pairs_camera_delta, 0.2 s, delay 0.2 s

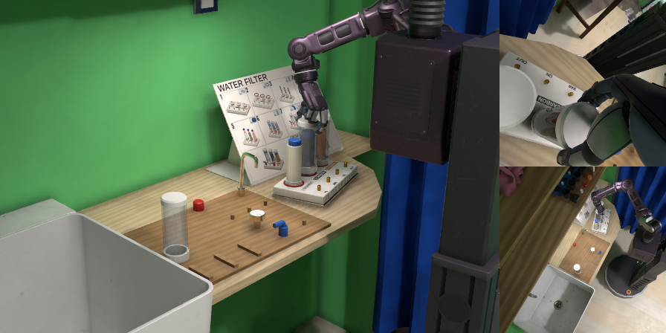R 159 -113 1825, -27 83 49, 66 53 -53, 57, tips 12 4 104, 20 73 105, 5 74 105, -8 34 55, -18 33 50. Base. Camera 733, 0 -93 -36

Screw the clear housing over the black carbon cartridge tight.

position x=+0 y=+1 z=-1 rotation rx=+0.0 ry=+31.1 rz=+12.7 grip=-16 thumb thumb_x=+0 thumb_y=+8 thumb_z=+0 index index_x=-1 index_y=-4 index_z=+0 middle middle_x=+0 middle_y=-4 middle_z=+0 little little_x=+1 little_y=+0 little_z=+0 | base forward=+0 left=+0 turn_left=+0.0
